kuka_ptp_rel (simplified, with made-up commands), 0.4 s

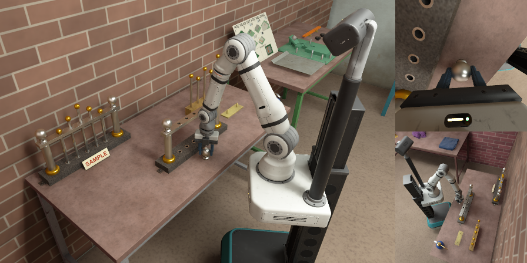R joints 31 29 136 2 15 -121, 370 -185 824, 1 1 -100, -100 5 -1, 45. Torso joints 492. Base. Camera 307 1081 1864, 7 -81 -58, -100 -9 1

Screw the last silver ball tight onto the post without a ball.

PTP_REL {A1 1.05, A2 -7.10, A3 -0.61, A4 -0.81, A5 7.73, A6 -2.59}
GRIP(38.9)
